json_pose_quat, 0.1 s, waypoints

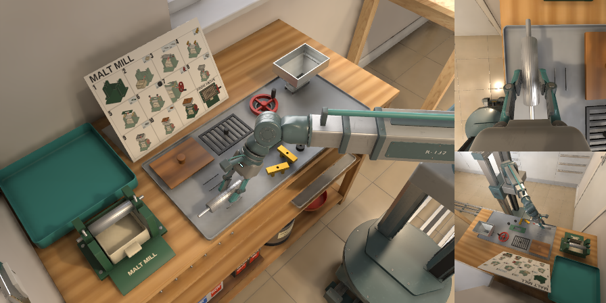R 553 -438 63, 53 -6 -85, 0 -100 7, 31. Base. Camera 909 -20 970, -39 -46 -79, -76 65 -1
{"arm": {"position": [0.553, -0.438, 0.063], "rotation": [0.035, 0.961, 0.008, 0.273], "gripper": 0.031}, "base": [0.000, 0.000, 0.000]}

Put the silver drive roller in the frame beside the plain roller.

{"arm": {"position": [0.672, -0.422, 0.123], "rotation": [0.220, 0.943, 0.044, 0.244], "gripper": 0.000}}
